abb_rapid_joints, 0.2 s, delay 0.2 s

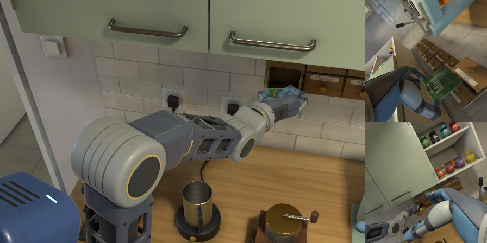R joints 26 -5 4 116 89 88 -32, 557 -48 647, -21 97 -14, 97 23 12, 81, tips 13 -10 103, 18 89 104, 3 90 105, -11 90 102. L joints 34 4 14 126 -6 -34 -80, 705 334 512, 59 80 -14, -81 59 -3, 35, tips 13 -7 96, 13 -71 96, 5 -38 52, -9 -36 47. Torso joints 728. Camera 131 -263 1210, 34 63 -70, 86 -51 -5
T_ROB_R: MoveAbsJ [26.4,-4.7,3.9,115.9,88.9,87.6,-31.8], vmax, fine, tool0;
T_ROB_R: g_MoveTo 80.6;
T_ROB_R: Set_thumb [12.5,-10.3,103.3];
T_ROB_R: Set_index [17.8,89.0,104.3];
T_ROB_R: Set_middle [3.3,89.6,105.3];
T_ROB_R: Set_ring [-10.6,89.9,102.2];
T_ROB_L: MoveAbsJ [33.7,3.6,14.0,126.3,-5.9,-34.5,-79.7], vmax, fine, tool0;
T_ROB_L: g_MoveTo 35.1;
T_ROB_L: Set_thumb [13.5,-6.7,95.6];
T_ROB_L: Set_index [12.9,-71.2,96.0];
T_ROB_L: Set_middle [5.2,-37.5,52.5];
T_ROB_L: Set_ring [-8.7,-35.9,46.6];
Set_torso [727.7];

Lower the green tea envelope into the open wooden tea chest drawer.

T_ROB_L: MoveAbsJ [34.0,6.9,13.3,121.5,-6.2,-33.0,-79.7], vmax, fine, tool0;
T_ROB_L: g_MoveTo 20.4;
T_ROB_L: Set_thumb [13.2,-18.6,94.2];
T_ROB_L: Set_index [14.0,-60.1,93.8];
T_ROB_L: Set_middle [5.2,-37.5,52.4];
T_ROB_L: Set_ring [-8.7,-35.9,46.5];
